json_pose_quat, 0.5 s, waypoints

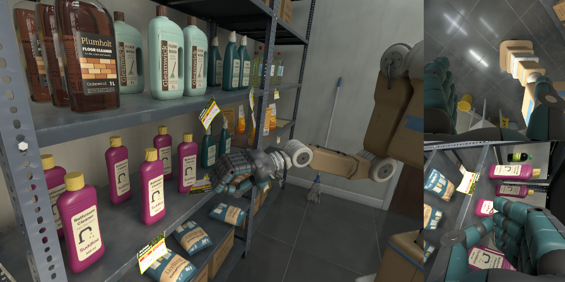R 578 -281 161, 94 -7 -35, 35 -2 94, 0, tips 0 -13 179, 43 8 183, 14 8 183, -14 8 183, -43 8 183. L 280 340 555, 0 0 -100, 0 -100 0, 156, tips 0 97 180, 43 -93 183, 14 -93 183, -14 -93 183, -43 -93 183. Camera 761 304 499, -24 -92 -31, -97 24 4
{"right": {"position": [0.578, -0.281, 0.161], "rotation": [0.419, 0.599, 0.561, 0.389], "gripper": 0.000, "thumb": [0.000, -0.013, 0.179], "index": [0.043, 0.008, 0.183], "middle": [0.014, 0.008, 0.183], "ring": [-0.014, 0.008, 0.183], "little": [-0.043, 0.008, 0.183]}, "left": {"position": [0.280, 0.340, 0.555], "rotation": [0.000, -1.000, 0.000, 0.001], "gripper": 0.156, "thumb": [0.000, 0.097, 0.180], "index": [0.043, -0.093, 0.183], "middle": [0.014, -0.093, 0.183], "ring": [-0.014, -0.093, 0.183], "little": [-0.043, -0.093, 0.183]}}

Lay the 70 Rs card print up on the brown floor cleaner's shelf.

{"right": {"position": [0.648, -0.212, 0.325], "rotation": [0.408, 0.584, 0.573, 0.405], "thumb": [0.000, -0.007, 0.176], "index": [0.043, 0.005, 0.182], "middle": [0.014, 0.004, 0.181], "ring": [-0.014, 0.004, 0.181], "little": [-0.043, 0.004, 0.181]}, "left": {"rotation": [0.000, -1.000, 0.000, 0.000]}}
